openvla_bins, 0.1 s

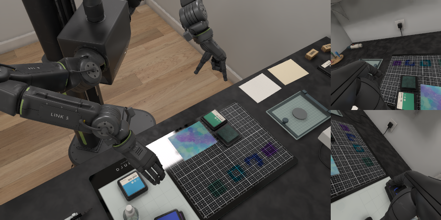R -51 163 817, 3 59 81, 84 42 -34, 81, tips 13 -10 103, 18 89 104, 3 90 105, -11 90 102, -24 88 86. L 151 -116 937, -13 84 52, -95 -26 17, 61, tips 13 11 103, 13 -89 104, 5 -37 63, -8 -34 56, -18 -33 50. Camera 863, 0 -62 -79

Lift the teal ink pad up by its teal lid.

122 134 132 129 138 138 255 128 128 128 128 128 128 128 128 128 128 128 128 128 128 128 126 135 128 115 126 133 192 128 128 128 128 128 128 128 128 128 128 128 128 128 128 128
